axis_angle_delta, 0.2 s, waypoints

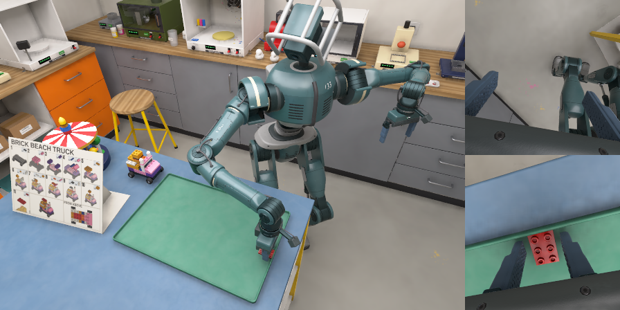R 511 -307 20, 0 0 -100, 74 -67 0, 45. L 249 328 147, 0 1 -100, 0 -100 -1, 110. Base. Camera 1003 -520 906, -74 17 -66, 26 96 -5

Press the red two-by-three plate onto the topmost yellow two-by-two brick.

right position: 0.0 0.0 -0.3; rotation: -0.09 -0.98 0.16 0.1
left position: 0.0 0.0 0.0
base: 0.0 0.0 0.0
